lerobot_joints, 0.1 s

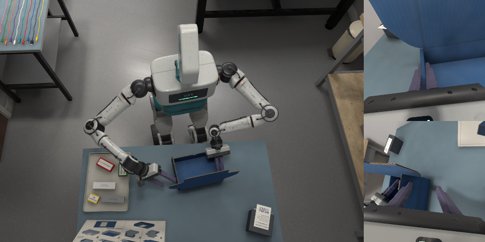R joints 56 62 -50 106 97 -63 41, 519 -189 116, 33 61 -72, 1 -76 -65, 75. L joints 84 33 -113 123 15 -82 108, 528 113 33, 82 0 -57, 0 -100 1, 9. Torso joints 292. Base. Camera 813 -216 1654, -37 11 -92, 22 98 2
{"right_j1.pos": 56.1, "right_j2.pos": 62.0, "right_j3.pos": -49.8, "right_j4.pos": 105.8, "right_j5.pos": 96.7, "right_j6.pos": -63.2, "right_j7.pos": 41.3, "right_grip.pos": 59, "left_j1.pos": 84.4, "left_j2.pos": 33.4, "left_j3.pos": -113.1, "left_j4.pos": 123.3, "left_j5.pos": 14.9, "left_j6.pos": -82.4, "left_j7.pos": 108.5, "left_grip.pos": 7, "t1.pos": 291.8, "forward.pos": 0.0, "left.pos": 0.0, "turn_left.pos": 0.0}

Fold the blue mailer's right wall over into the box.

{"right_j1.pos": 55.9, "right_j2.pos": 58.9, "right_j3.pos": -52.0, "right_j4.pos": 110.8, "right_j5.pos": 85.8, "right_j6.pos": -58.1, "right_j7.pos": 51.9, "right_grip.pos": 59, "left_j1.pos": 83.4, "left_j2.pos": 33.0, "left_j3.pos": -114.3, "left_j4.pos": 123.1, "left_j5.pos": 11.8, "left_j6.pos": -83.2, "left_j7.pos": 109.5, "left_grip.pos": 0, "t1.pos": 291.4, "forward.pos": 0.0, "left.pos": -0.1, "turn_left.pos": 0.0}
